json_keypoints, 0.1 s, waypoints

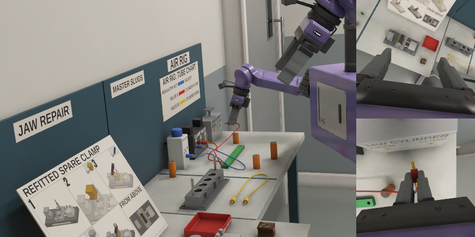R 261 -673 73, 29 -14 -95, -46 -89 -1, 12. L 429 417 454, 56 -25 -79, -31 -95 9, 94. Base. Camera 850 1542 653, -16 -96 -23, -98 18 -8
{"right": {"points": [225.7, -655.8, 186.6, 268.0, -658.6, 73.2, 253.2, -687.5, 73.0]}, "left": {"points": [362.3, 447.5, 549.0, 411.8, 363.2, 459.1, 446.8, 471.3, 449.3]}, "base": [0.0, 0.0, 0.000]}

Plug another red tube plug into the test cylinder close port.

{"right": {"points": [212.4, -686.8, 182.2, 250.4, -698.0, 68.5, 239.9, -715.5, 68.6]}, "left": {"points": [362.1, 447.5, 548.8, 411.6, 363.3, 458.8, 446.5, 471.4, 449.1]}}
